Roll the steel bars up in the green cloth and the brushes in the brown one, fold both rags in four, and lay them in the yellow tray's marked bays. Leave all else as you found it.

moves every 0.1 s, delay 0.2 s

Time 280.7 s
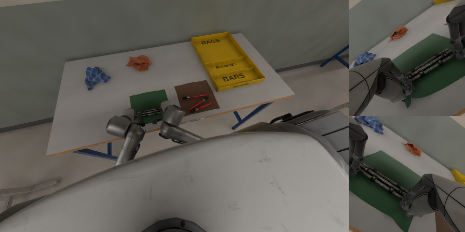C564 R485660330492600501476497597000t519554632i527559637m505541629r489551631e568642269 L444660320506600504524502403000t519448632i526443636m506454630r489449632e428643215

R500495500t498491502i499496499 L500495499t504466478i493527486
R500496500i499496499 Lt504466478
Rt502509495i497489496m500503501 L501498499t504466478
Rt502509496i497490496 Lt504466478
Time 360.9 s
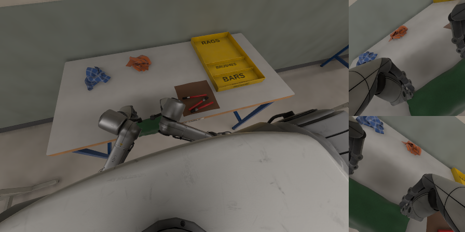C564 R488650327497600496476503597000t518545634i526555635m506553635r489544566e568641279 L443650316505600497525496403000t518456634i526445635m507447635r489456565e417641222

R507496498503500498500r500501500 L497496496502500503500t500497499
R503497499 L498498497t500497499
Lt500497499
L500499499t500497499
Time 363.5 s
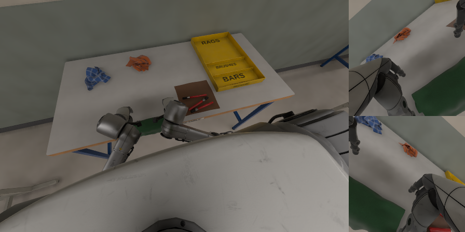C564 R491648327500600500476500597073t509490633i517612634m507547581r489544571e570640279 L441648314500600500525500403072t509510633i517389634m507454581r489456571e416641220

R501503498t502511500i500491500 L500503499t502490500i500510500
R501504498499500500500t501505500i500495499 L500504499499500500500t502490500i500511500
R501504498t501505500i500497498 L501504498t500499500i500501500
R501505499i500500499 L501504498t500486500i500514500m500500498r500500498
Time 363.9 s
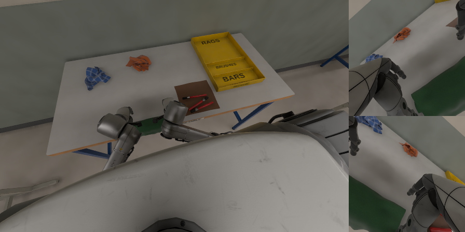C564 R491649326500600500476500597054t511503634i517600637m507547581r489544571e570640278 L441649314500600500525500403055t511498634i516400635m507453580r489456571e416641219

R501505498i500497500 L501505498t500499500i500502500m500499500r500501500
R501505498t500504500i500496500m500500499 L501505498t501497500i500504500r500500501
R500505498499500500500t500512500i500488500m500500497r500500498 L501505498499500500500m500500501r500500501
R500505498t500501500i500499500m500500499r500499500 L501505498
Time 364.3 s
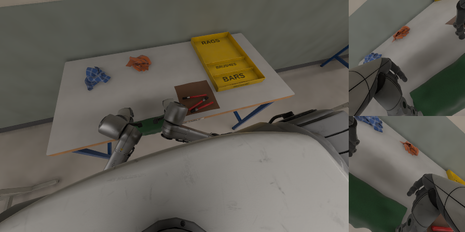C564 R491652326500600499476501597049t511506634i517597636m507547581r489544571e571640277 L441652314500600499525499403042t512490634i516409636m507453580r489457571e417641218

R501505498t500497500m500500501r500500501 L501505499
R501505499r500500501e503499502 L501505498
R501505499500500499500i500501500e503499502 L501506498
R500506499e502499500 L500507499
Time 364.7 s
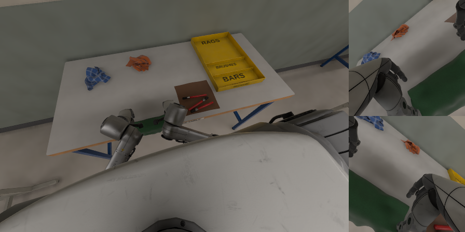C564 R491654326500600498476502597045t512509634i517594636m507547580r489543571e572640276 L442654313500600498525498403045t512491634i516408636m507453580r489457571e417641217

R500508499e503500498 L500507499
R500508499 L500508499
R500508499 L501508499
R500508499 L501508499
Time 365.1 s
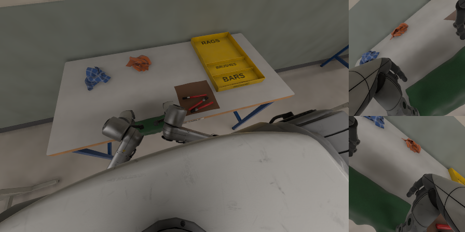C564 R491657326501600498476502597047t511507634i517595636m507547580r489543571e573640276 L442657313500600498525498403045t512491634i516408636m507453580r489457571e417641215

R501508499 L500508499
R501507499 L500507499
R500505499 L500505499500500500500
R500503499
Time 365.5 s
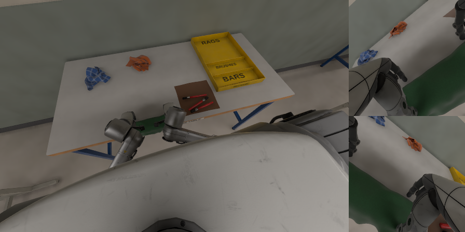C564 R491661326501600498476502597047t511507634i517594636m507547580r489543571e574640275 L442661313500600498525498403045t512491634i516408636m507453580r489457571e417641213

L500501500
hold
hold
Rt500499500i500501500 Lt500502500
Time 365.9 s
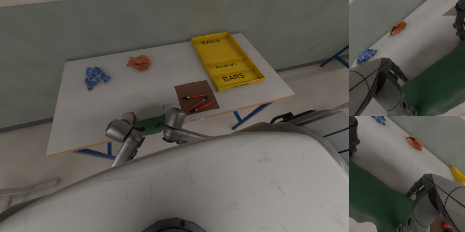C564 R491662326501600498476502597047t511507634i517594636m507547580r489543571e574640274 L442662313500600498525498403044t512491634i516408636m507453580r489457571e417640213

Rt501503500i500497500 Lt500499500i500503500
Rt501504500i500496500 Lt500498500i500504500
R501500499501500501500
Rt501504500i500496500 Lt500498500i500504500
Rt501503500i500496500 Lt500498500i500504500
Rt501503500i500496500 L501500498500500500500i500505500
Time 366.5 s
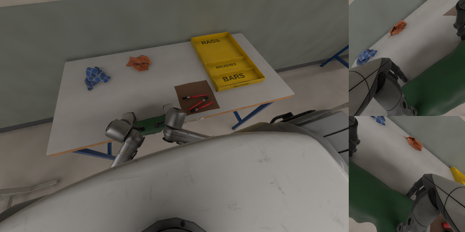C564 R491662326500600499476501597042t512511634i517591636m507547580r489543571e575640274 L442662313500600498525498403042t512490634i516410636m507453580r489457571e417640213

Rt501503500i500496500 Lt500498500
Ri499495500 Li500505500
Rt500502500 Li500505500
Rt500502500i500495500 Lt500499500i500505500
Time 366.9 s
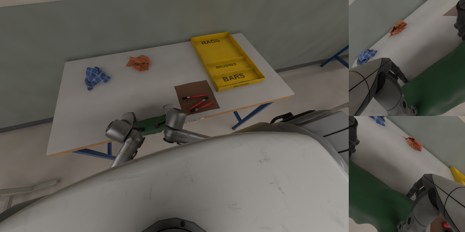C564 R491662326500600499476501597036t513514634i517587636m507547580r489543571e575640274 L442662313500600499525499403039t512488634i516413636m507453580r489457571e417640213

Rt500502500i500494500 Lt500498500i500505500
Rt500502500i500494500 Li500506500
Rt500503500i500494499 Lt500498500
Rt500503500i500493499 Lt501497500i501506500
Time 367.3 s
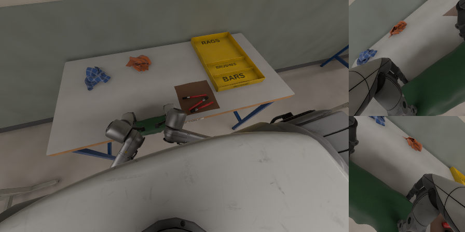C564 R491662326500600499476501597031t513516634i516581636m507547580r489543571e575640274 L442662313500600499525499403036t512487634i516417636m507453580r489457571e417640213

Rt500504500i500494500 Li501507500
Rt501504500 Lt501496500
Rt501504500i500496500 Lt501496500i500507500
Rt500504500i500494500 Lt501496500i500507500
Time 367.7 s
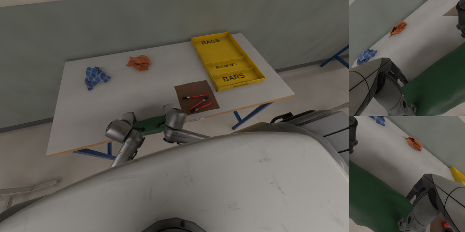C564 R491662326500600499476501597025t513519634i516574635m507547580r489543571e575640274 L442662313500600499525499403030t513484634i516422636m507453580r489457571e417640213

Rt501504500i501494500 Lt501495500i500507500
Rt501505500i501494500 Lt501495500i501508499
Rt501505500i501493500 Lt501495500i501509499
Rt501505500i500493500 Lt501495500i501508499
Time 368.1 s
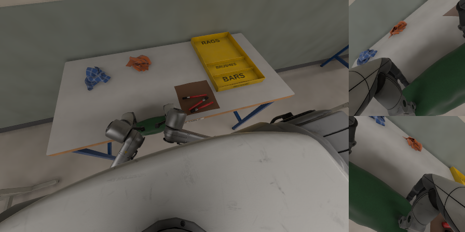C564 R491662326500600499476501597019t514523634i517570636m507547580r489543571e575640274 L442662313500600499525499403022t514479634i516427636m507453580r489457571e417640213

Rt501505500i500493499 Lt501495500
Rt501505500i501492499 Lt501495500i500505500
Rt501505500i501493500 Lt501495500i500505500
Rt501505500 Lt501495500i500505500
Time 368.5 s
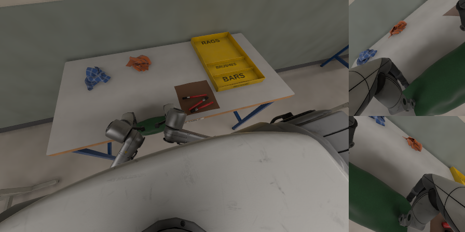C564 R491662326500600499476501597011t515528634i517562636m507547580r489543571e575640274 L442662313500600498525498403013t515473634i517435635m507453580r489457571e417640213

Rt501505500i501494499 Lt501495500i501506500
Rt501506500i501493498 Lt501495500i501506500
Rt501506500 Lt501495500i501507499
Rt501506500 Lt501494500i501508498
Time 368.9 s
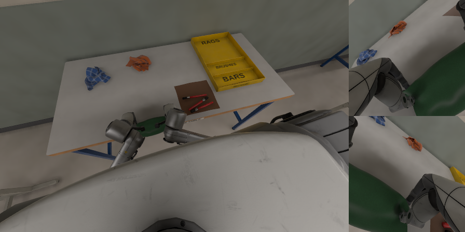C564 R491662326500600499476501597003t516533634i518556636m507547580r489543571e575640274 L442662313500600498525498403005t516468634i517439636m507453580r489457571e417640213

Rt501507499 Lt501494500i501507498
Rt501507499 L500500500t501493500
Rt501508499 Lt501488497i502510497
Rt501509498i501495499m500500499 Lt503472489i505526488m500500497r500500497
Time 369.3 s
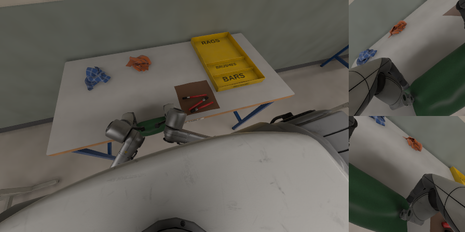C564 R491662326500600499476501597000t516536635i518554635m507547580r489543571e575640274 L442662313500600498525498403000t516465635i518444636m507453580r489457571e417640213

Rt503525490i504479490m500500497r500500497 Lt506458479i509540476
Rt505539481i508464479m500500496 Lt506456476i509542472m500500496r500500497
Rt506545476i509459473r500500497 Lt506457477m500500497r500500497
Rt506544476m500500497r500500497 Lt506457477m500500497r500500497
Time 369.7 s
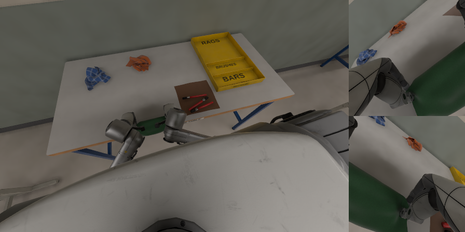C564 R491662326500600499476501597000t516538635i518554635m507547579r489543570e575640274 L442662313500600498525498403000t516462635i518447635m507453577r489457569e417641213

Rt506544476m500500497r500500497 Lt506457477m500500497r500500497
Rt506544476m500500497r500500497 Lt506457477m500500497r500499497
Rt506544476m500500497r500501497 Lt506457477m500500497r500499497
Rt506544476m500500497r500501497 Lt506457477m500500497r500499497
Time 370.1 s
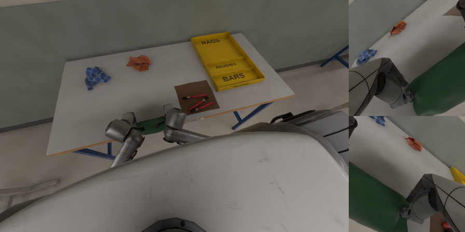C564 R491662326500600499476501597000t517539635i519553635m507547574r489543566e575640274 L442662313500600498525498403000t517461634i519446635m507453574r489457565e417641213

Rt506544476m500500497r500501497 Lt506457477m500500497r500499497
R500500500t506544476m500500497r500501497 Lt506457477m500499497
R500499501t506544476m500501497 L500499501t506457477r500499499
R499497502499500500500t506544476r500501498 L499497503t506457477m500499498r500498499
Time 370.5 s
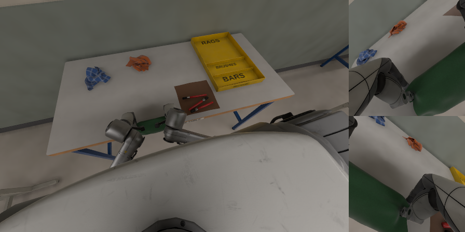C564 R491662326500600499476501597000t517539635i519553635m507547571r489545562e575640274 L442662313500600498525498403000t517461634i519446635m507453570r489455561e417641213

R499495504t506544476m500501498r500502499 L499495504499500500500t506457477
R499494506499500499500t506544476m500501499 L498494506t506457477
R499494507498500499500t506544476 L498493507498500499500t506457477
R499493508t506544476 L498493507498500499500t506457477
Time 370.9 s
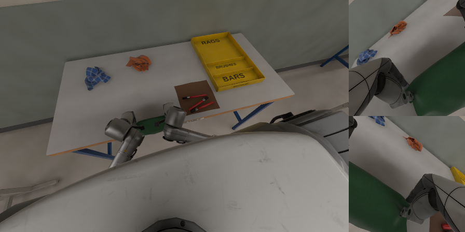C564 R491661327500600497476503597000t517539635i519553635m507548568r489546560e574640276 L441661315501600497525497403000t517461634i519446635m507452568r489453560e417641216

R498493508498500500500t506544476 L498493508498500500500t506457477e495498516
R498494508497500499500t506544476 L498493508497500500500t506457477e495498517
R498494508497500499500t506544476 L498493508497500499500t506457477e497499518
R499494508497500499500t506544476 L498494508497500499500t506457477e499500516
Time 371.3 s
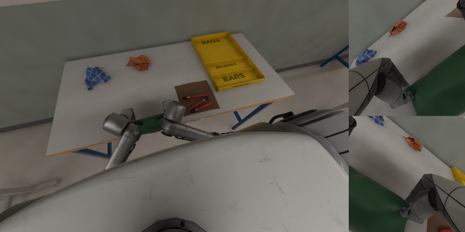C564 R490658330501600494476506597000t517539635i519553635m507549568r489547560e571640280 L440659318501600494525494403000t517461634i519446635m507452567r489453560e415640222

R499494508497500499500t506544476 L498493509497500499500t506457477
R498494508t506544476 L498493508t506457477
R498494508498500500500t506544476 L498494508498500500500t506457477
R499495506498500500500t506544476 L499495506498500500500t506457477
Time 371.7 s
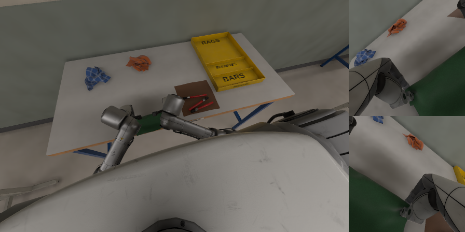C564 R489656334503599490476511596000t517539635i519553635m507549568r489547560e567639284 L439656321503599490525489404000t517461634i518446635m507452567r489453560e415640228

R499495505498500499500t506544476 L499496505498500499500t506457477
Rt506544476 Lt506457477
R500498501t506544476 L500498500t506457477
Rt506544476 Lt506457477
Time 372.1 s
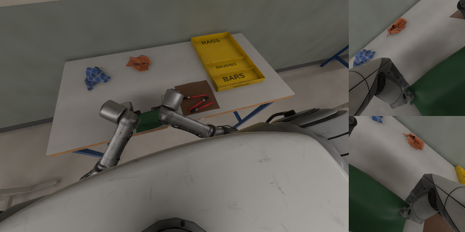C564 R488655336504599487476514596000t517539635i519553635m507549568r489547560e565639286 L439655324504599487524486404000t517461634i518446635m507452567r489453560e415639232

Rt506544476 Lt506457477
Rt506544476 Lt506457477
R500498500499500500500t506544476 L500498501499500500500t506457477
R500497502498500500500t506544476 L499496503498500500500t506457477
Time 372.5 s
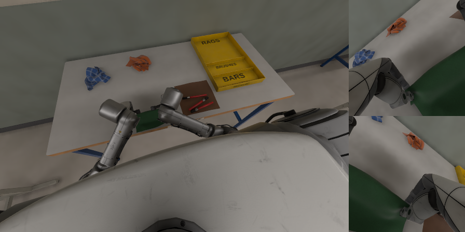C564 R488655337504599487476514596000t517539635i519553635m507549568r489547560e565639286 L439655324504599487524486404000t517461634i518446635m507452567r489453560e415639232

R499495506497500499500t506544476 L498494506496500499500t506457477
R498492510495500499500t506544476e491495517 L497492509495500499500t506457477i509541472
R498490513493500499500t506544476 L496491512493500498500t506457477
R498489514492500498500t506544476 L496489514492500498500t506457477
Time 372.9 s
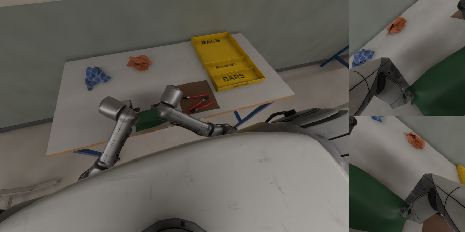C564 R488654338505598483476517595000t517539635i519553635m507549568r489547560e563638290 L438653326504598483524482405000t517461634i518446635m507452567r489453560e415639238

R497488514492500498500t506544476 L496488514492500498500t506457477
R497488514492500498500t506544476e485491523 L496488514492500498500t506457477
R497489515492500498500t506544476e488488526 L496489514492500498500t506457477e496488531
R497490516491500498500t506544476e492485529 L496490515491500498500t506457477e488484532
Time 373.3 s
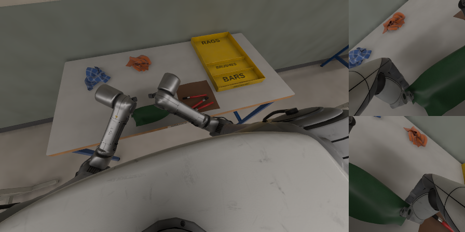C564 R487649344507596472477529593000t517539635i519553635m507549568r489547560e557635298 L436649331507596472524471407000t517461634i518446635m507452567r489453560e416635250

R497491516491500498500t506544476e498481535 L495491516491500498500t506457477e487483531
R497492517491500497500t506544476e504477539 L495492517491500498500t506457477e489482531
R497493517491500497500t506544476e503475538 L496493517491500497500t506457477e484479529
R497492517491500498500t506544476e500476533 L496492516491500497500t506457477e478475529
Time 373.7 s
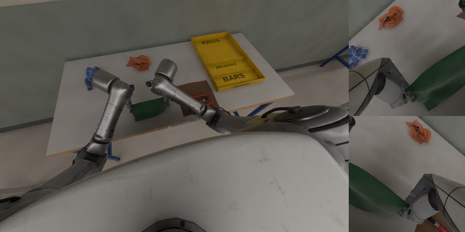C564 R486646350510591460478542588000t517539635i519554635m507549568r489547560e555627312 L435646337510591460522458412000t517461634i518446635m507452567r489453560e411629263

R496492516491500498500t506544476e497477529 L495492516491500498500t506457477e479473528
R496492516491500498500t506543476e496477527 L495492516491500498500t506457477e484474527
R496493516491500498500t506543476e496476526 L495493516491500497500t506457477e489475526
R496495517490500499500t506543476e496475526 L496494517491500497500t506457477e493476526
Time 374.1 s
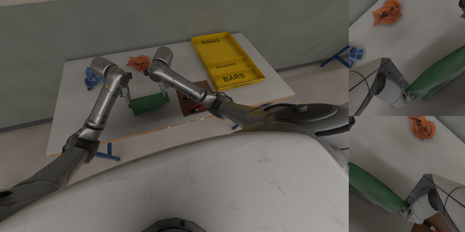C564 R484643357514584448480554582000t517539635i519554635m507549568r489547560e554618324 L433643344513584447521446419000t517461634i518446635m507452567r489453560e404618274

R496496517490500499500t506543477e495473525 L496495517491500497500t506457477e496475526
R497496518490500498500t506543477e493472524 L496497517491500497500t506457477e496473525
R497497517491500498500t506543476e491471523 L495497516491499498500t506457477e495471525
R496498516492501498500t506543476e491472521 L495497515492499498500t506457477e497471525
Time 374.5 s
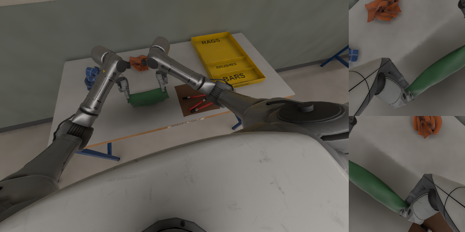C565 R482641363516575436481566573000t517539634i519554635m507549568r489547560e552607334 L431641351516575436518434427000t517461634i518446635m507452567r489453560e401608284

R497498514493501498500t506543476e491475518 L496497513493500498500t506458477e499473522
R498498510494500499500t506543476e491480513 L498498510495500498500t506458477e501479517
R500498506t506543477e493487508 L499498506497499499500t506458477e501485512
R501498502499500500500t506543477e496493504 Lt506458477
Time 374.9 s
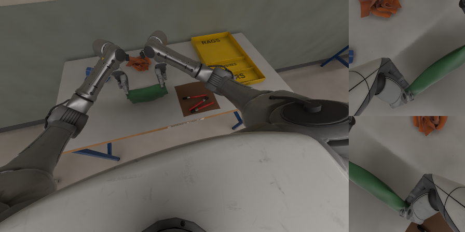C565 R481640369519566427484575564000t517540634i519554635m507549568r489547560e549597341 L430640357518566427516425436000t517461634i518446635m507452567r489453560e401597293

R501499499t506543476 Lt506458477
Rt506543476 Lt506458477
Rt506543476 Lt506458477
Rt506543477 Lt506458477
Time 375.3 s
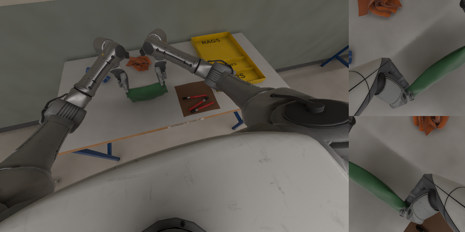C565 R481640371519564426484577562000t517540634i519554635m507549568r489547560e549596342 L430640358519564426516423438000t517461634i518446635m507452567r489453560e400596294

Rt506543477 Lt506458477
Rt506543476 Lt506458477
Rt506543476 Lt506458477
Rt506543476 Lt506458477
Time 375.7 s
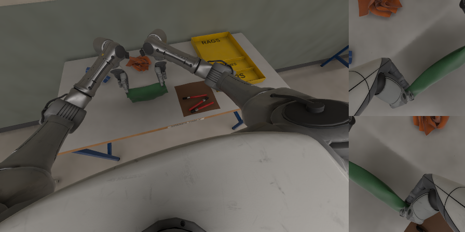C565 R481640371519564426484577562000t517540634i519554635m507549568r489547560e549596342 L430640358519564426516423438000t517461634i518446635m507452567r489453560e400596294

Rt506543477 Lt506458477
Rt506543477 Lt506458477
Rt506543476 Lt506458477
R501497498t506543476 L500497498t506458477
R501495497t506543476e501493504 L500495497t506458477e496494502
R501493495t506543477e504491506 L501494495t506458477e493493501
R502493493t506543477e506492505 L501494492t506458477e492494499
